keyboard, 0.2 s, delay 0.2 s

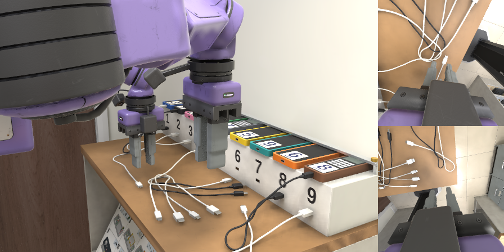R 33 214 575, 0 100 0, 47 0 -88, 26. L -107 323 843, 1 100 0, -84 1 -55, 24. Base. Camera 387, 0 27 96, 100 0 0

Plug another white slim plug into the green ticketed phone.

L> a1 s1
